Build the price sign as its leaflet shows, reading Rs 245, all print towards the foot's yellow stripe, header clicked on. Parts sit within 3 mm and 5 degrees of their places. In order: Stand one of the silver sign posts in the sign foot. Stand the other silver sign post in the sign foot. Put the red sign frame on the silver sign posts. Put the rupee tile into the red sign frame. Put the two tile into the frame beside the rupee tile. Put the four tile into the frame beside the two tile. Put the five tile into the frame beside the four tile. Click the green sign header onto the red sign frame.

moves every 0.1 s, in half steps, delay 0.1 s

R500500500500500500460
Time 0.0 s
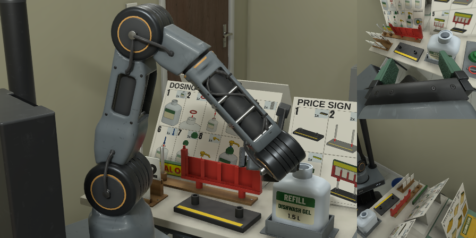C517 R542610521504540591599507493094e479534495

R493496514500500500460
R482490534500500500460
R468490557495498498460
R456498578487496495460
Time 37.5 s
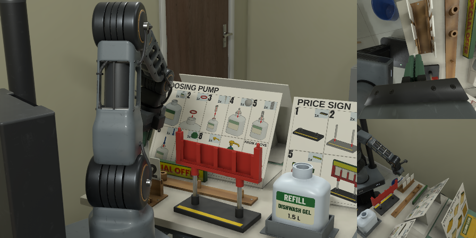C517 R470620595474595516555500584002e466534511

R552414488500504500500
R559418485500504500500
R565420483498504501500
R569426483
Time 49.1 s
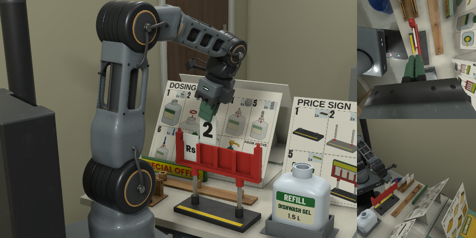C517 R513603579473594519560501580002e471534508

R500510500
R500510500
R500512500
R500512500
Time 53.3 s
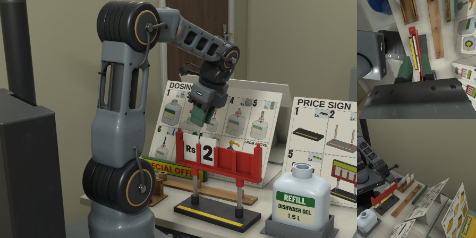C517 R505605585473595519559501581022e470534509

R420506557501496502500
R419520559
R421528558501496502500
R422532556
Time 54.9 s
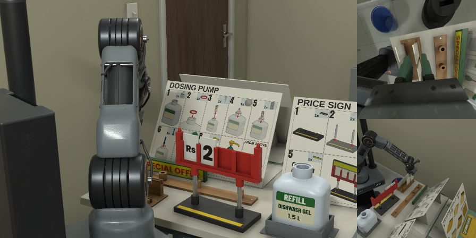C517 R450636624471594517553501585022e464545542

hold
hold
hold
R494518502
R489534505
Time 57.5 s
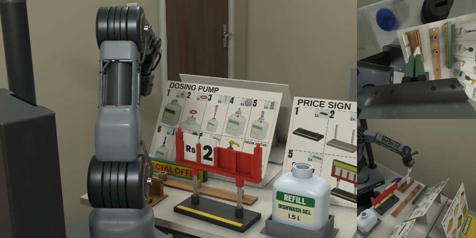C517 R461605616471594519554500584002e466537526

R580454443498502501500
R582458443497504499500
R584462442
R585466439500502500500
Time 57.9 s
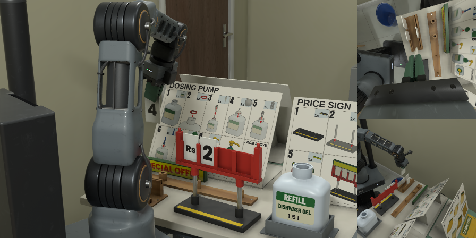C517 R481594602471594519556500583002e468534513

R585470439500502500500
R587476438
R588480438497502499500
R588488438497504499500
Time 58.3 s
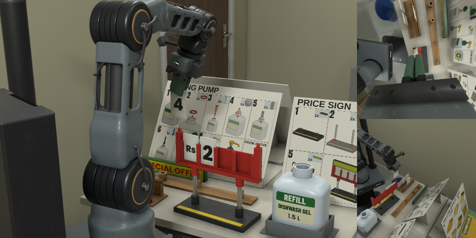C517 R497588590471594520557500582002e468533508

R588496438
R589508439500502500500
R586524443
R569550453
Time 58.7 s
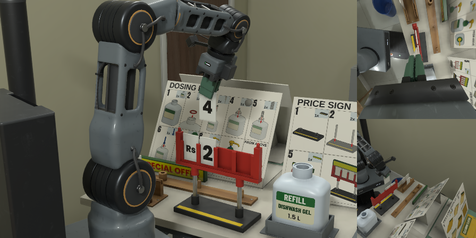C517 R516588577471594521559500581002e470533506

R548568466497502499500
R525564483
R510548493
R502528499
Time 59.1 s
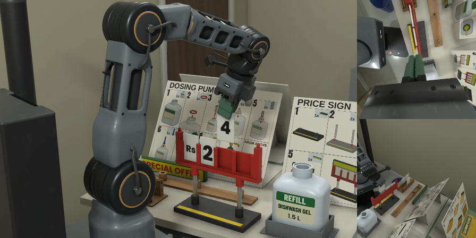C517 R524600571472594520560501580002e474534508

R500512500
hold
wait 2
R500502500
R500506500502500499500
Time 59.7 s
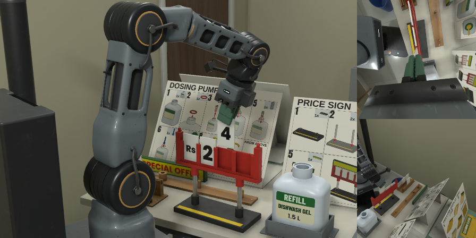C517 R524603571472594520560501580002e474534509

R500508500
R500510500
R500512500
R500512500
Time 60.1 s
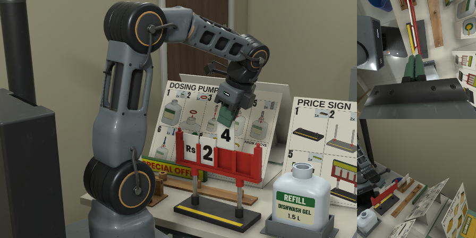C517 R524605571472594521560500580002e475534509

R500510500
R500510500
R500512500
R500512500
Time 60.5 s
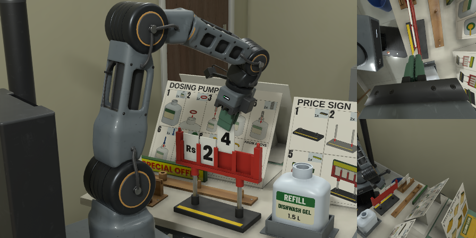C517 R524607571472594521560500580002e475534509

R500512500
R500512500
R500510500
R500510500
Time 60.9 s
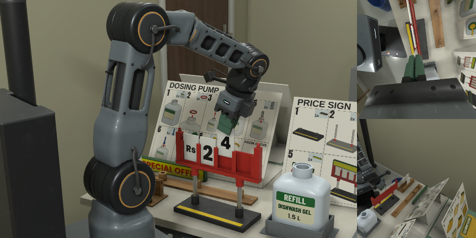C517 R524610571472594521560500580002e476534510

R500512500
R500512500
R500510500
R500510500
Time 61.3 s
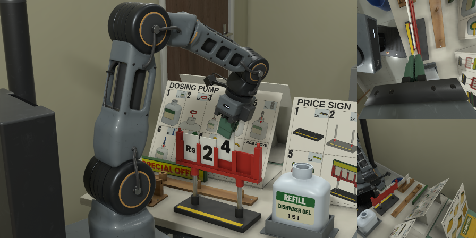C517 R524612571472594521560500580002e476535510

R500512500
R500512500
R500512500
R500510500
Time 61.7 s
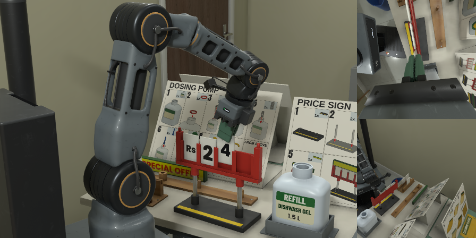C517 R524615571472594521560500580002e477535511

R502510499
R502512499
R500512500
R500510500
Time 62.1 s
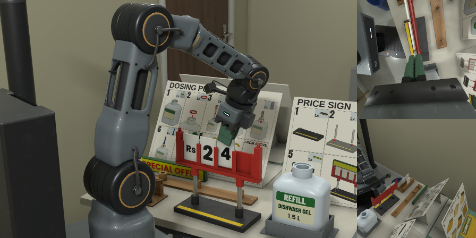C517 R524617570472594521560500580002e478535511

R500508500
hold
hold
hold
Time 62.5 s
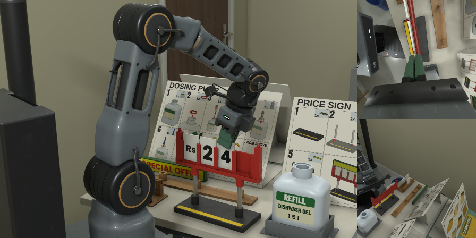C517 R524619570472594521560500580002e478535512

R500500500500500500520
R501500502
hold
hold
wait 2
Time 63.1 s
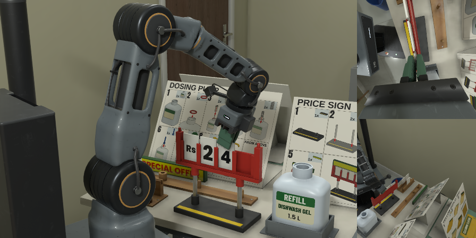C517 R524619571472594520560500580015e479535512

hold
hold
hold
hold
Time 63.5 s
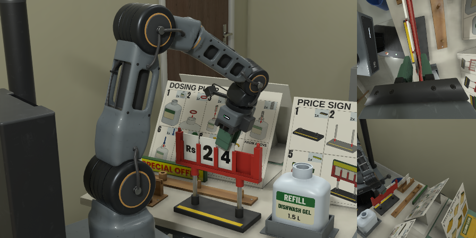C517 R524619571472594520560500580022e479535512

R501476502
R495452504
R473442514
R448446525500498500500
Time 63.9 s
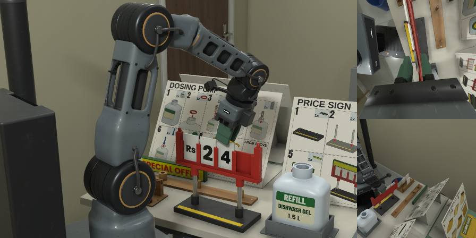C517 R523612572472594521560500580022e475534510

R428462536
R415478541499498498500
R408492544
R406502545498496501500
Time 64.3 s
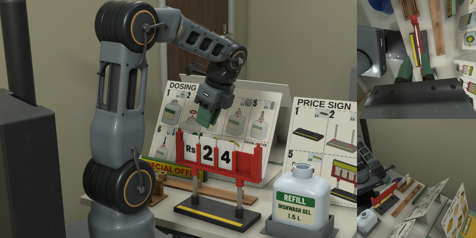C517 R507605580473594520559500581022e468533506

R408508544500496500500
R408514544499498498500
R408518544499498498500
R408522544
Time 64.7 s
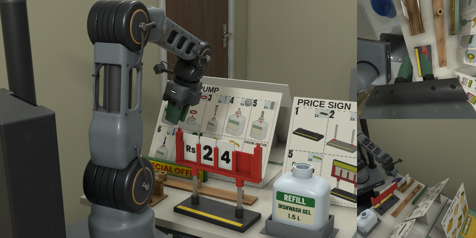C517 R490606588474595518557500582022e467533506

R410526544500498500500
R412528543500496500500
R413534545500496500500
R414538544499498498500
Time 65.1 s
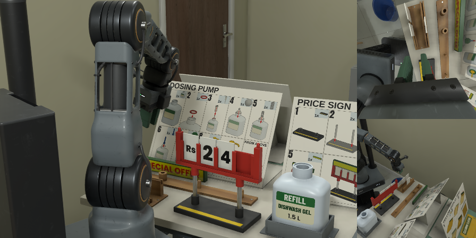C517 R470612598475595517555500583022e466534511

R417544540499498498500
R421552539
R428562536500498500500
R439574531
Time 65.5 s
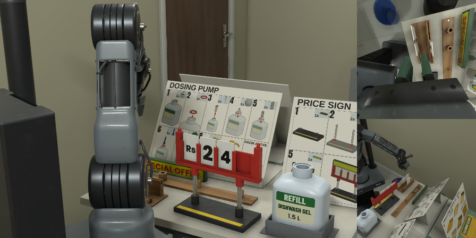C517 R452621606476596515554500584022e463536522

R459584522500498500500
R480586513500498500500
R493570505
R496548502
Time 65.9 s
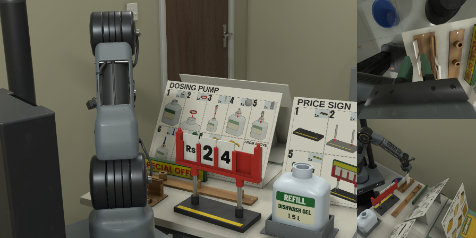C517 R442640611476596514553501585022e460542537

R498524501
R500510500
R500502500
hold
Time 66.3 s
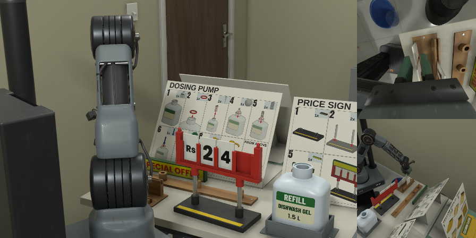C517 R442645612476596515553500585022e460543538

hold
R496518502
R493534503
R492536506
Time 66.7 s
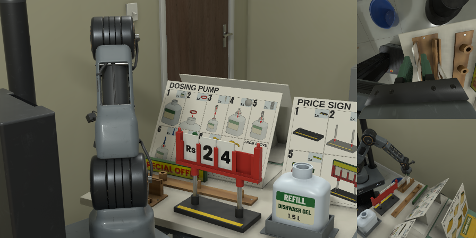C517 R441648612476596515553500585022e459545541

R493526503500500500478
R496514502
R498506501
hold
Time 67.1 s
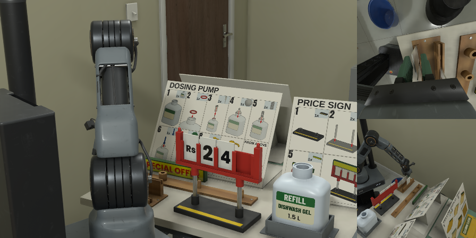C517 R440652613476596514553500585021e459546543

hold
hold
hold
hold
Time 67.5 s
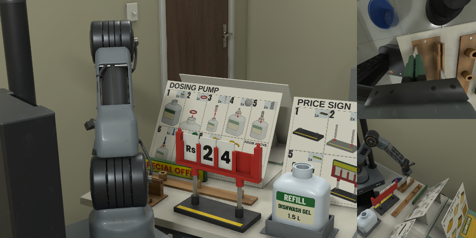C517 R440652613476596514553500585002e458546543

hold
R501482502
R501458502
R503434501
R502418499
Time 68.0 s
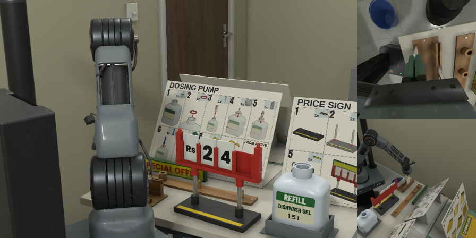C517 R440644613476596515553500585002e459543539

R500408500
R504408498
R521414489500502500500
R544424476
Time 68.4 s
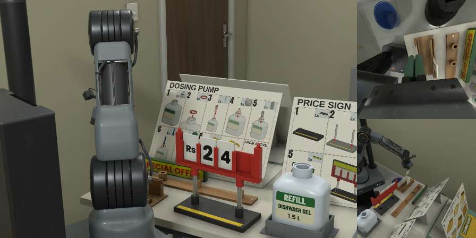C517 R442625612476596515553500585002e461538529

R562434467498502501500
R573444462498502501500
R580454459
R584460457499502498500
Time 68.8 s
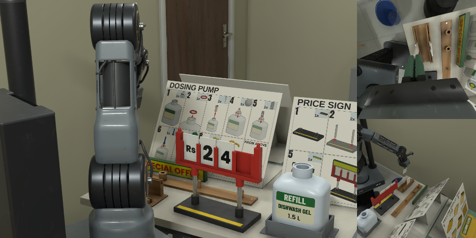C517 R457612604475596515554500584002e464535517

R586464456
R586468456500502500500
R587472454500502500500
R587474454497502499500
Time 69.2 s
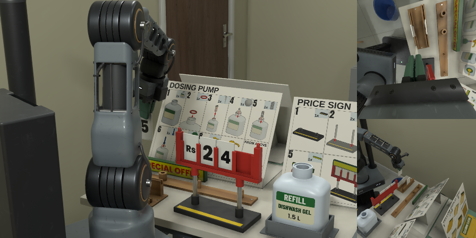C517 R475604594476596516556500583002e466533507

R587474455497502499500
R589476455
R591480454500502500500
R591482454
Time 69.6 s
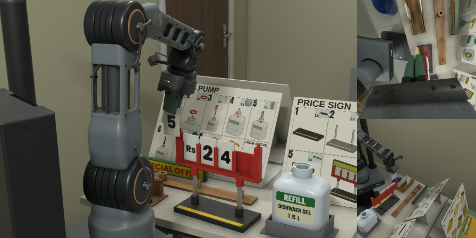C517 R494599584476596516557501582002e466533504

R589484455499502498500
R591486454499502498500
R593490453499502498500
R593494453498502501500
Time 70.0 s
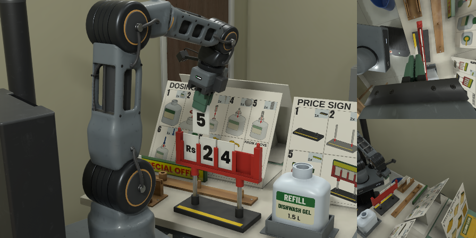C517 R511595575476596517558500581002e467533504

R591498454498502501500
R589506455499502498500
R575518463
R553528472
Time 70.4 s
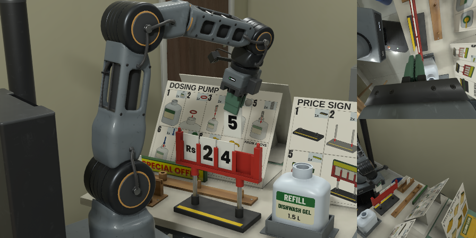C517 R532596564477596517559501580002e475534508

R529536485
R511536495
R502524499500500500500
R500510500
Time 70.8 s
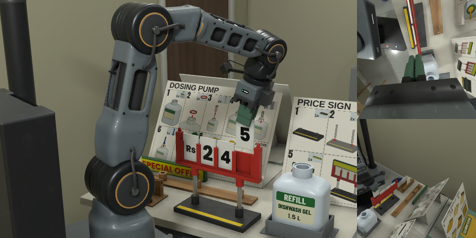C517 R536602562477596516559501580002e478535509

hold
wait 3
R500502500
R500506500
R500508500
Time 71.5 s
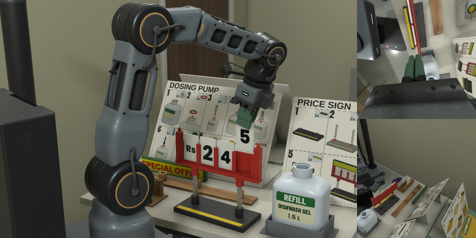C517 R536603562477596516559501580002e478535509

R500510500
R500510500
R500512500
R500512500
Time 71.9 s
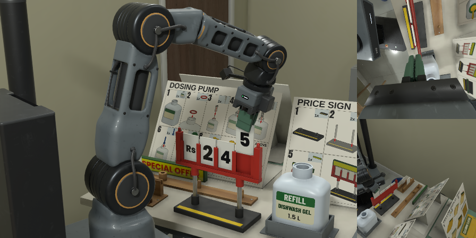C517 R536606562477596516559501580002e478535509

R500510500
R500510500
R500510500
R502510499
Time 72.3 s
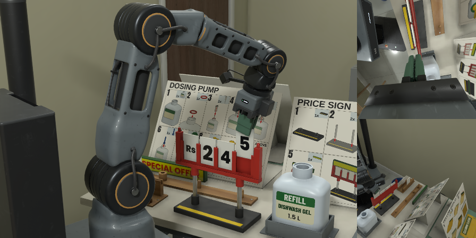C517 R535608562477596516559501580002e479535510

R500510500
R500512500
R500512500
R500510500
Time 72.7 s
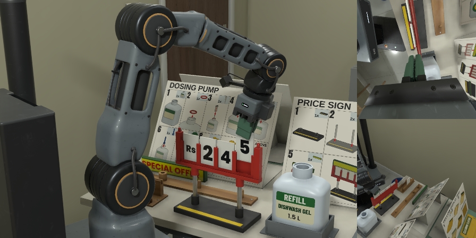C517 R536610562477596516559501580002e479535510

R500510500
R500510500
R500512500
R500512500
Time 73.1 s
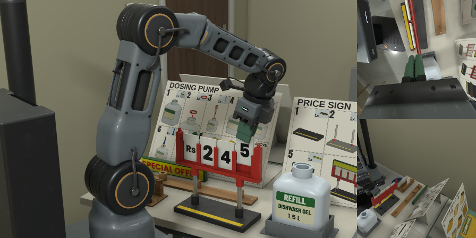C517 R536613562477596516559501580002e480535511

R500510500
R500510500
R500510500
R500510500
